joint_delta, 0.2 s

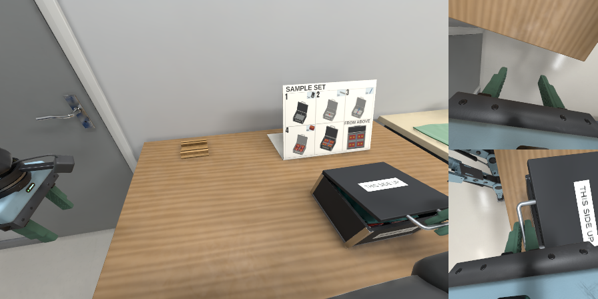R joints 135 117 -94 122 -66 99 102, 253 -476 150, 4 42 -91, 100 -2 3, 8. L joints 121 66 -85 122 -84 96 -31, 419 303 147, 0 0 -100, -100 -5 0, 60. Torso joints 409. Base. Head -11 41. Camera 195 -16 483, 74 -14 -66, -19 -98 0

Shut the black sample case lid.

R507513458504479483490499 L496501497500497496499500 T502 B500500500 E501500
